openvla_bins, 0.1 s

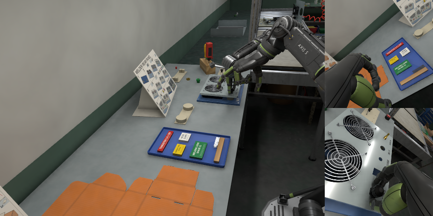R 397 -105 1458, 7 89 46, 50 -43 75, 33, tips 14 23 124, 24 70 125, 6 71 125, -10 40 60, -22 41 53. L 279 -69 857, 8 88 47, 93 10 -35, 61, tips 14 -6 125, 19 -31 88, 4 -132 119, -9 -33 68, -19 -34 62. Base. Camera 690, -7 -88 -47

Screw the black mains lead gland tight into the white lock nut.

128 128 128 128 128 128 87 128 128 128 128 128 128 128 127 128 128 128 128 128 128 128 128 128 128 128 128 128 162 128 128 128 128 128 128 128 128 128 128 128 128 128 128 128 128 128 128
